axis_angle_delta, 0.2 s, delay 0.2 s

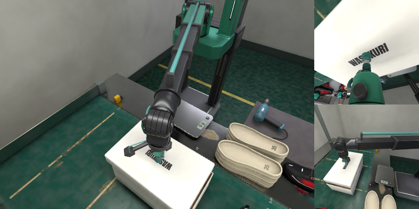R 913 348 947, 0 0 -100, -32 -95 0, 0. Camera 1179 543 1547, -56 -42 -71, -60 80 0

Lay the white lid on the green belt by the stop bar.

position: 1.1 -9.5 0.2; rotation: 0.97 0.22 -0.14 0.2
